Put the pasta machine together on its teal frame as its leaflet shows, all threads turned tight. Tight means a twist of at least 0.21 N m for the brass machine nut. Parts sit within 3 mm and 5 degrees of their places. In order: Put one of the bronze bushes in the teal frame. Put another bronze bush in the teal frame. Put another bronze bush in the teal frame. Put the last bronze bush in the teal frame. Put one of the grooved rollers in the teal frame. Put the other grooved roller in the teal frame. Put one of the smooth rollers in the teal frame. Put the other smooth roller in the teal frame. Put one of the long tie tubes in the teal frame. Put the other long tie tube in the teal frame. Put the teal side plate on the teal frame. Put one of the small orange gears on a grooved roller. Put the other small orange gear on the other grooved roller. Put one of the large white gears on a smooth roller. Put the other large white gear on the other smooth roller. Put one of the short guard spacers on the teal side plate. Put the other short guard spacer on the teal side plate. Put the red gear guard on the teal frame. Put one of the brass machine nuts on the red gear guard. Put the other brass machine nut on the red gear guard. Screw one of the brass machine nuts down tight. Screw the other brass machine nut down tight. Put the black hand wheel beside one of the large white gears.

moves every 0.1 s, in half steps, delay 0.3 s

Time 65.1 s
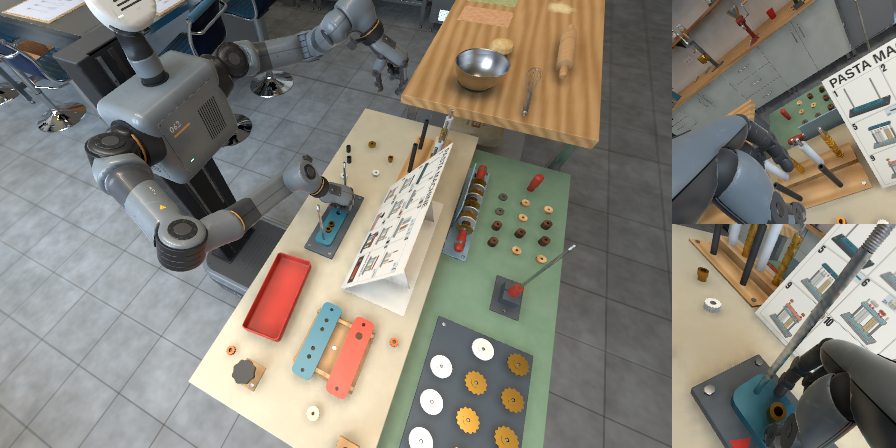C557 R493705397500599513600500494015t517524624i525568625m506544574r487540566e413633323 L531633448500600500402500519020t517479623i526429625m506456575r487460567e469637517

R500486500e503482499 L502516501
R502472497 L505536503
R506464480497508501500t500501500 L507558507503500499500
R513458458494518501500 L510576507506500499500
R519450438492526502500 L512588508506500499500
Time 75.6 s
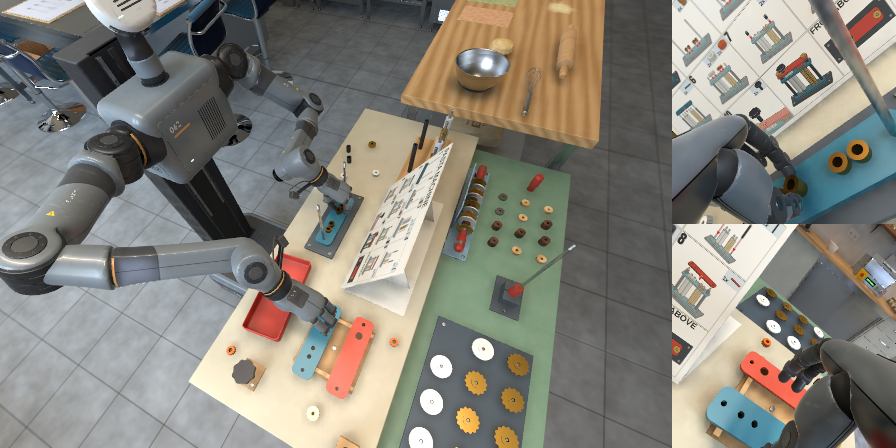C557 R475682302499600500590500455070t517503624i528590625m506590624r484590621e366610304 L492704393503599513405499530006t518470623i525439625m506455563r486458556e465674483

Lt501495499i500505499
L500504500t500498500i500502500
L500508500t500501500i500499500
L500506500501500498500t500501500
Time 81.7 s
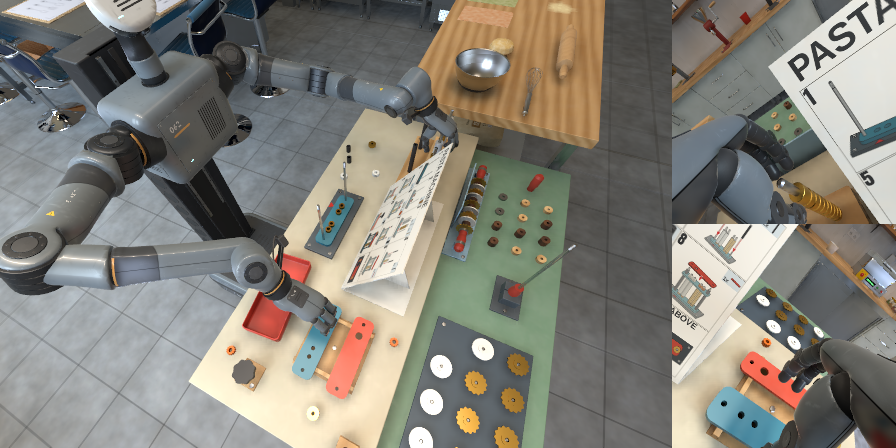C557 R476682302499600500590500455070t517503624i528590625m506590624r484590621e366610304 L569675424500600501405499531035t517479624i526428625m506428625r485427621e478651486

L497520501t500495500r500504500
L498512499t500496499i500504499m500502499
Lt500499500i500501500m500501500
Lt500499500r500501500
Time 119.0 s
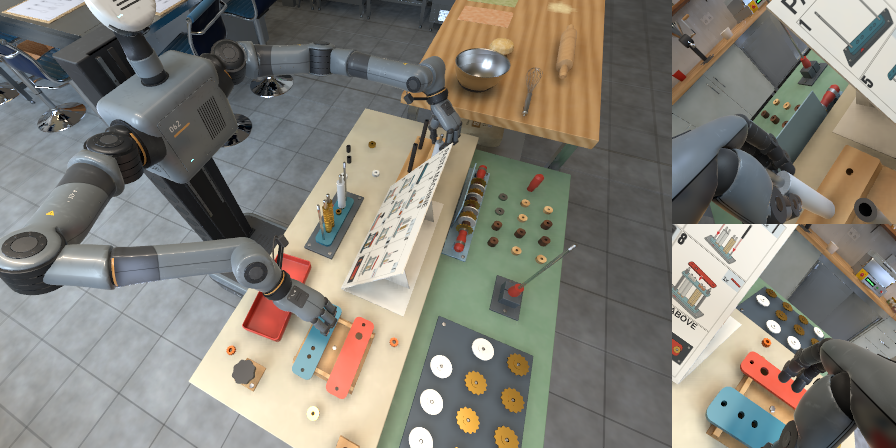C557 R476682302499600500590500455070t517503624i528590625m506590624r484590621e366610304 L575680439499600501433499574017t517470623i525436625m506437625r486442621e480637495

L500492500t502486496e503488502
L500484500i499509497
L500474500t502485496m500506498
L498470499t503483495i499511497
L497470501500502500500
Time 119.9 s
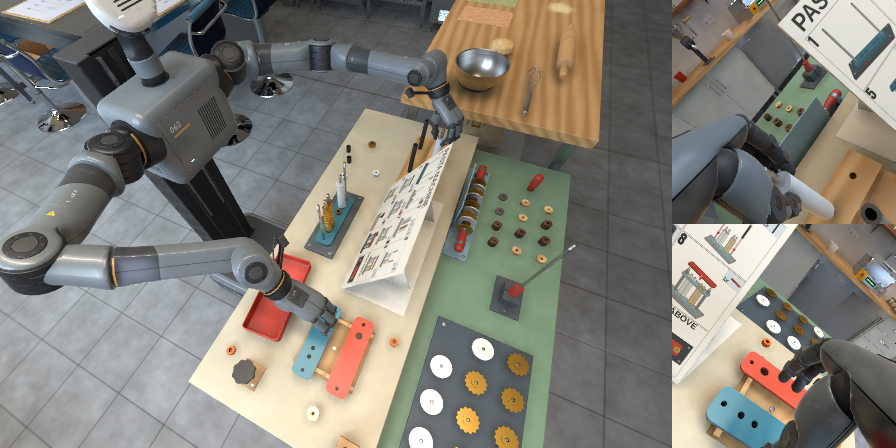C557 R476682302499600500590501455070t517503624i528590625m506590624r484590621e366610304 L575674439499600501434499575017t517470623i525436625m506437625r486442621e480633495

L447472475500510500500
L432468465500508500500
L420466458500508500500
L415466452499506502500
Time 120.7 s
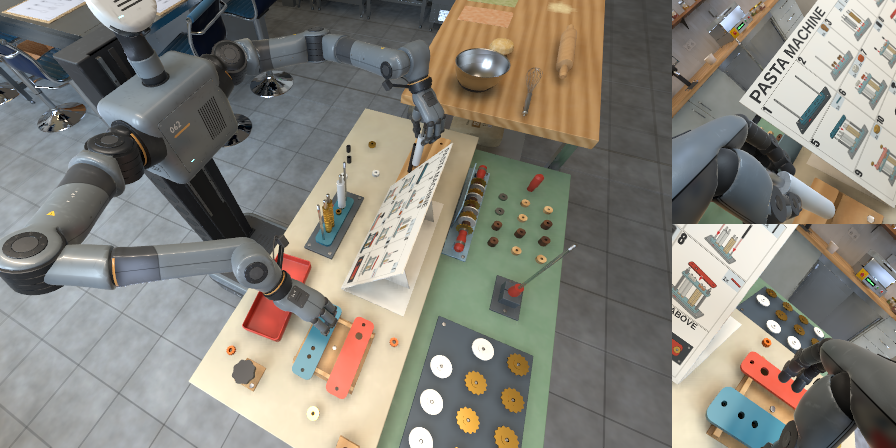C557 R476682302499600500590501455070t517503624i528590625m506590624r484590621e366610304 L552662426500600501444500583017t517470623i525436625m506437625r486442621e476630507

L417474437
L418478435500502500500
L420480436
L420482436
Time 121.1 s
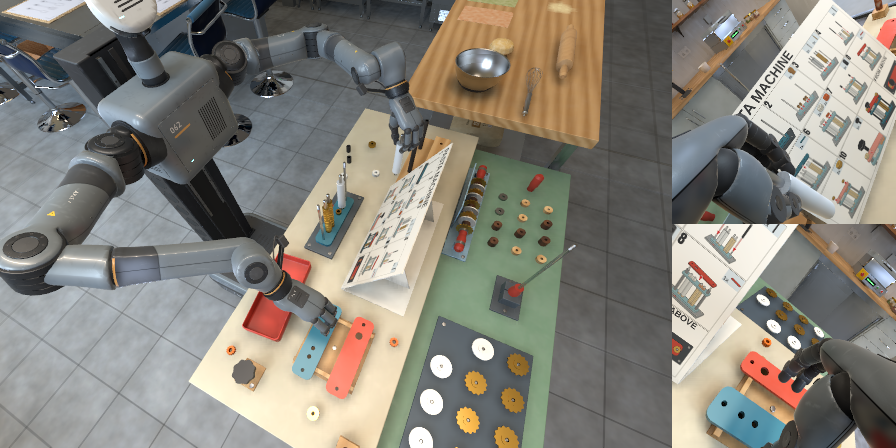C557 R476682302499600500590501455070t517503624i528590625m506590624r484590621e366611304 L534657412499600501445499583017t517470623i525436625m506437625r486442621e476629507

L418484435
L415494440499502502500
L413506446499504502500
L416530460500508500500
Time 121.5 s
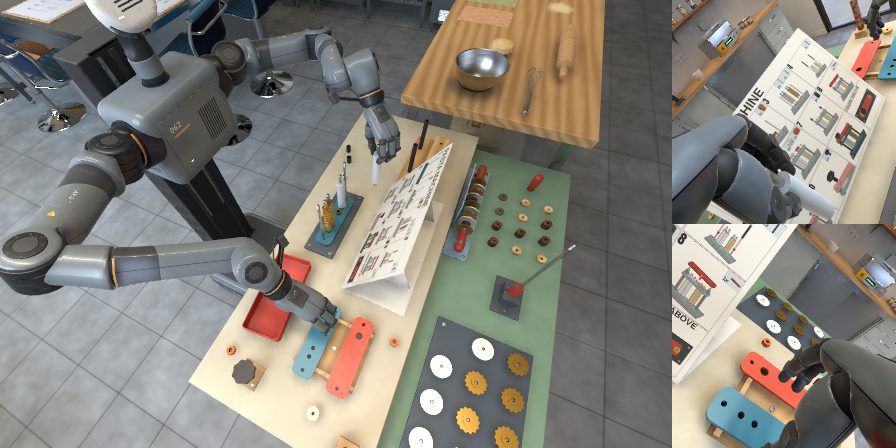C557 R476682302499600500590501455070t517503624i528590625m506590624r484590621e366610304 L516653398500600501445499584017t517470623i525436625m506437625r486442621e479629500

L424552477500510500500e498520499
L442566501500510500500
L462570518497510501500
L480558523497508501500
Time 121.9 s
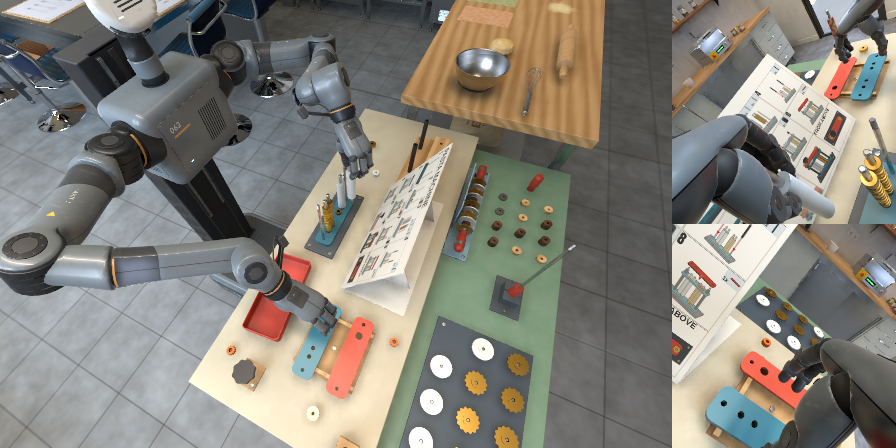C557 R475682302499600500590501455070t517503624i528590625m506590624r484590621e366610304 L497657387500600501449499586017t517470623i525436625m506437625r486442621e480633496

L492540519500506500500
L496518509
hold
L500498500
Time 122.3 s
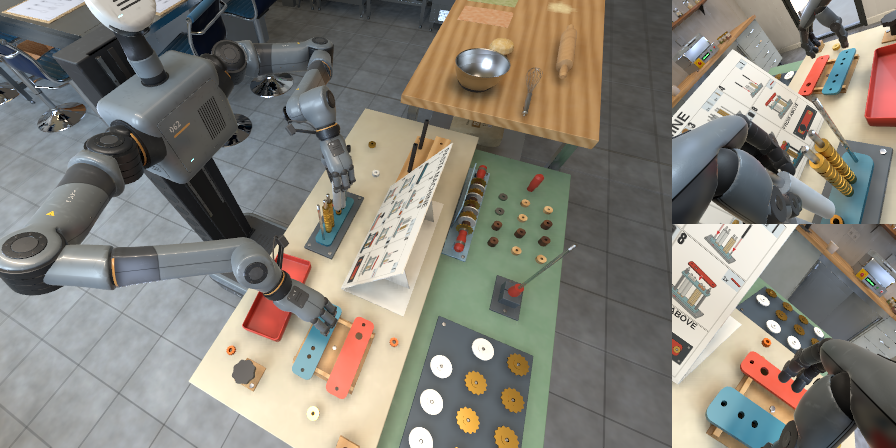C557 R476682302499600500590501455070t517503624i528590625m506590624r484590621e366610304 L490671390500600500454500589017t517470623i525436625m506437625r486442621e477638502

hold
hold
L502500504
L504502505
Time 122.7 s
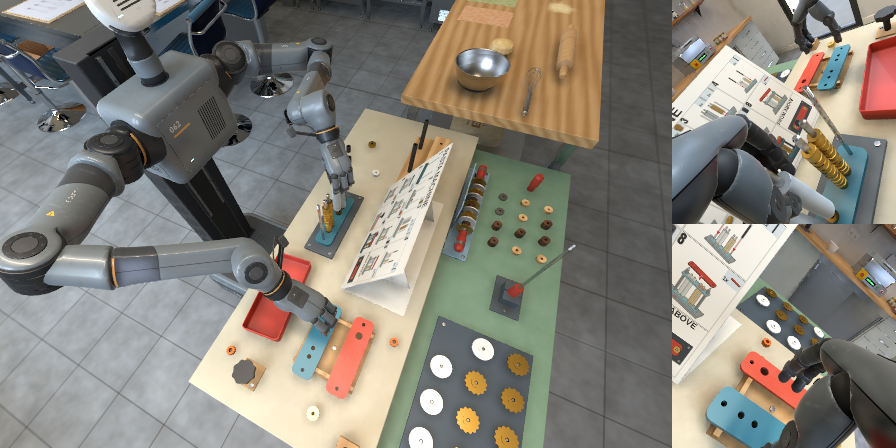C557 R476682302499600500590501455070t517503624i528590625m506590624r484590621e366610304 L490672391500600500455500589017t517470623i525436625m506437625r486442621e477638503

L504504505
L501504503
L500506500
L500506500
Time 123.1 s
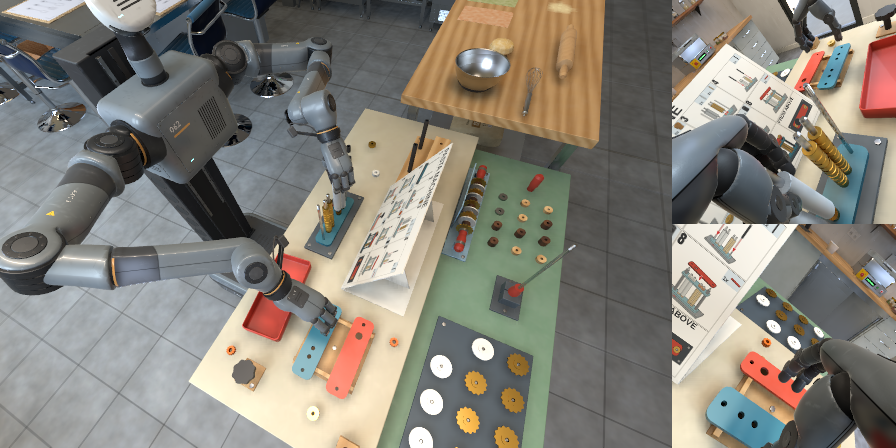C557 R476682302499600500590501455070t517503624i528590625m506590624r484590621e366610304 L491673392500600500455500589017t517470623i525436625m506437625r486442621e476638504

hold
hold
hold
L500506500
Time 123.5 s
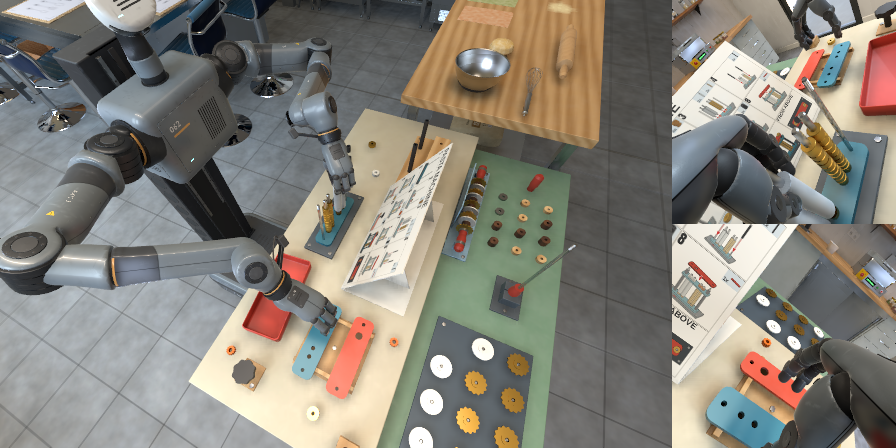C557 R476682302499600500590501455070t517503624i528590625m506590624r484590621e366610304 L491675392500600500455500589017t517470623i525436625m506437625r486442621e476639504

L500514500t502487497i499508498m500505498
L500516500501500503500t501496499i500503499m500502499
L500514500t500501500i500499500m500499500
L500508500500500500500t500501500i500499500m500498500r500498500
Lt500501500i500498500m500498500r500497500
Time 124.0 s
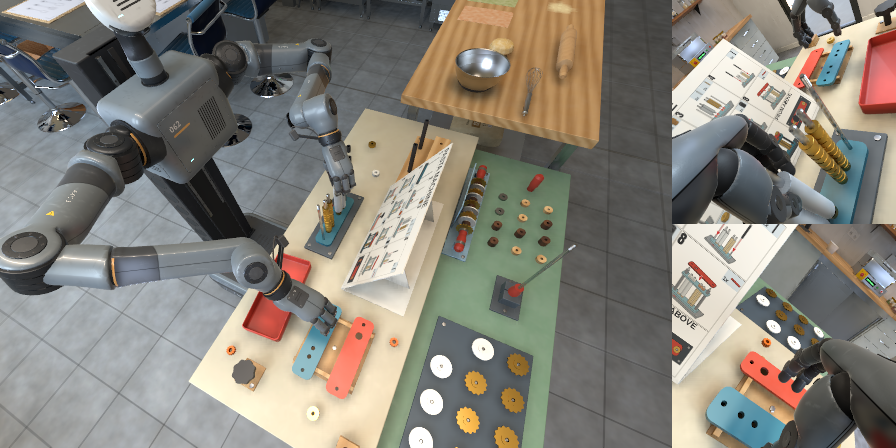C557 R476682302499600500590501455070t517503624i528590625m506590624r484590621e366610304 L491677392499600500455500589017t517470624i525436625m506437625r486442621e476640504

L499502502t500502500i500498500m500497500r500497500
Lt500506500i501494500m500494500r499493500
Lt500508500i501493500m500493500r499488500
Lt500506500i500495500r499490500
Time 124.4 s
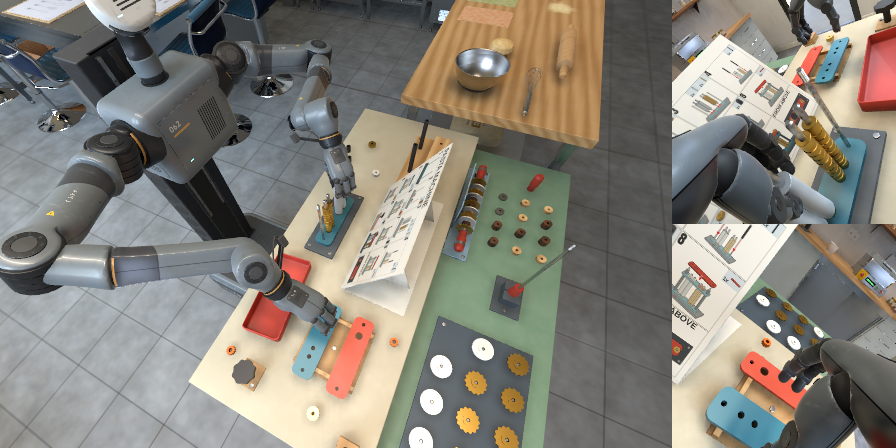C557 R475682302499600500590500455070t517503624i528590625m506590624r484590621e366610304 L491678392499600500455499589022t517472624i525433625m506434625r486440621e476640504

Li500499500r499494500
hold
hold
hold
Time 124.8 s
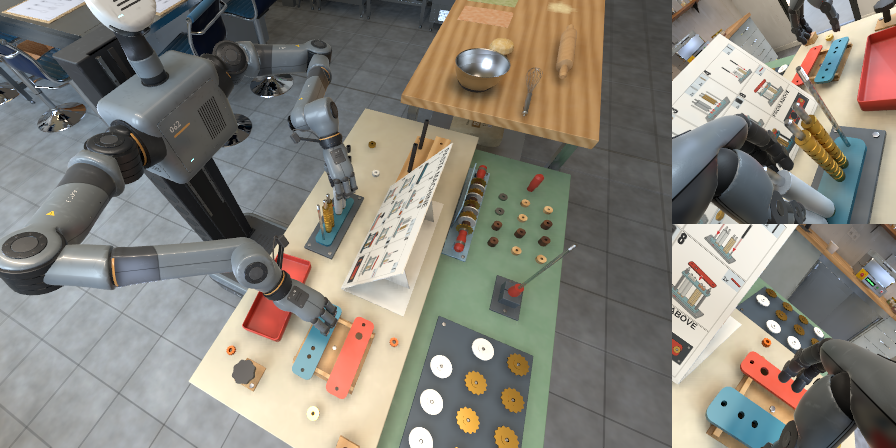C557 R476682302499600500590501455070t517503624i528590625m506590624r484590621e366610304 L491678392499600500455499589035t517479624i526427625m506427625r485429621e476641504

hold
L500482500t500496500i500502500m500502500r500502500
L500462500500498500500t500491498i500504499m500503499
L500440500500492500500t500498500i500501500m500502500
L502422504500484500500
L511412509500476500500
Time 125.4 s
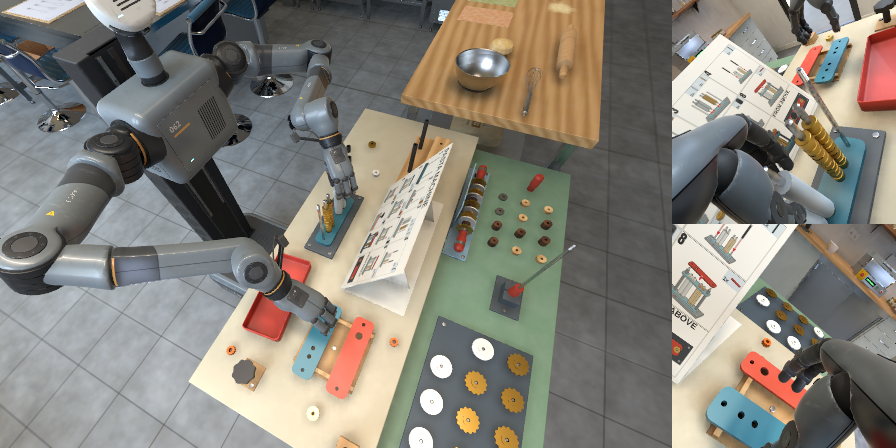C557 R476682302499600500590501455070t517503624i528590625m506590624r484590621e366610304 L491676392499600500455499589033t517478624i526429625m506428625r485429621e476639504

L519410515500470500500e509454494
L536418526501468498500
L553432537501466498500
L565462547500468500500
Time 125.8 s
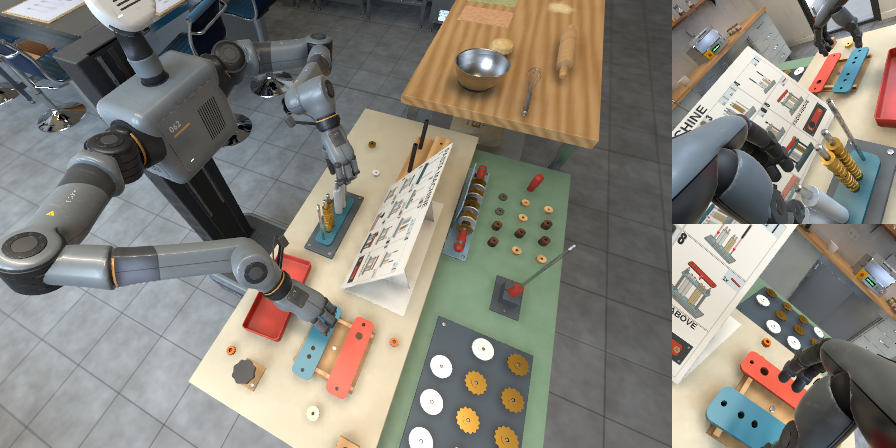C557 R475682302499600500590500455070t517503624i528590625m506590624r484590621e366610304 L493659393499600500442500582031t517476624i526429625m506429625r485430621e478631502

L576486556500472500500
L579508558502478501500
L578522556500482500500
L578534556501484498500
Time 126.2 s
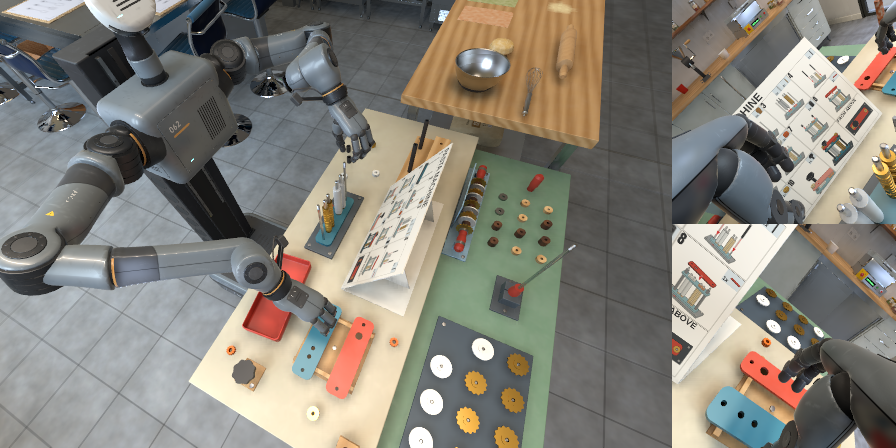C557 R475682302499600500590500455070t517503624i528590625m506590624r484590621e366610304 L505647402499600500424500565031t517477624i526429625m506429625r485430621e476625506

L574540555501486498500
L572542554500486500500
L574542555500486500500e489502517
L573542552501486498500
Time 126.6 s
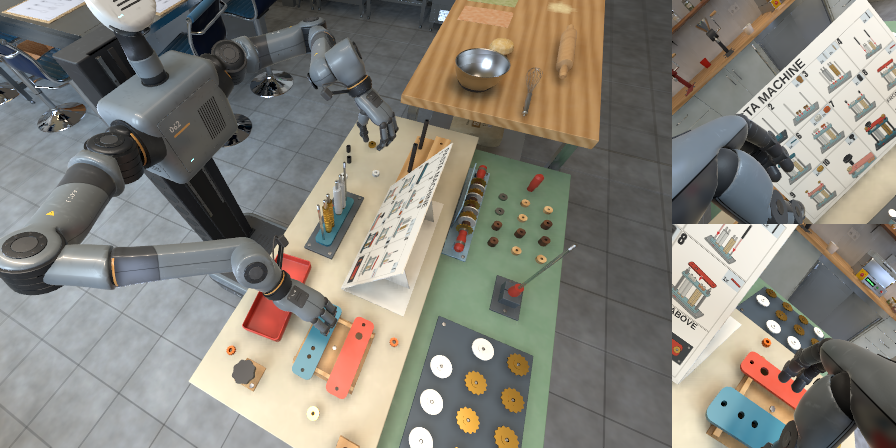C557 R476682302499600500590500455070t517503624i528590625m506590624r484590621e366610304 L522652415499600500416499554031t517477624i526429625m506429625r485430621e473626513

L573542552501486498500
L573542552501486498500
L572542551499484497500
L565542547498482499500
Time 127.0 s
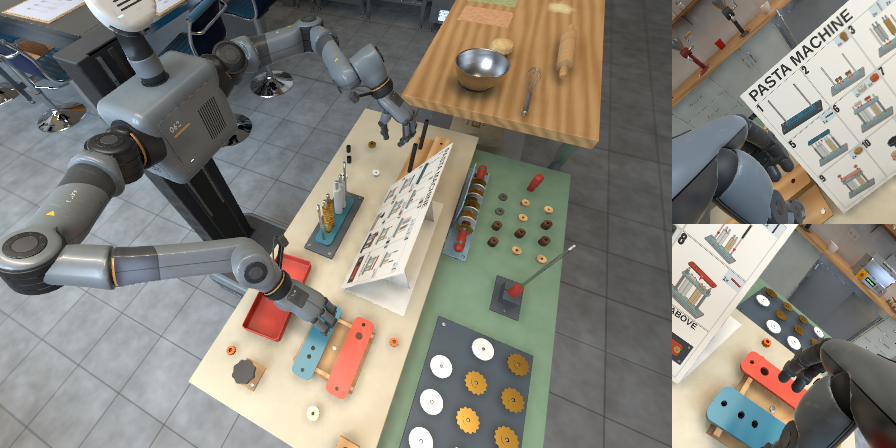C557 R476682302499600500590500455070t517503624i528590625m506590624r484590621e366610304 L539662427499600501411499545031t517477624i526429625m506429625r485430621e471628515

L555540540500482500500
L532538523
L510534507501496498500
L500518500
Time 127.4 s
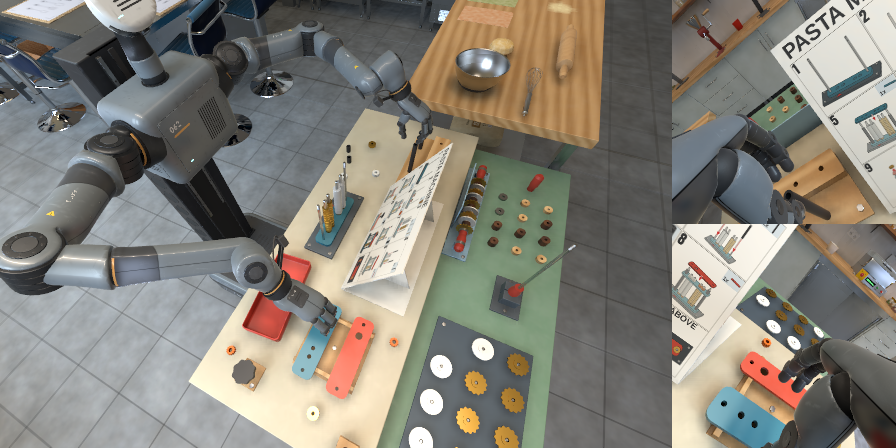C557 R476682302499600500590500455070t517503624i528590625m506590624r484590621e366610304 L554671438499600500406499534031t517477624i526429625m506429625r485430621e472632514

hold
hold
L498508499
L498518496498500499500t500497500i500503500m500504500r500503500
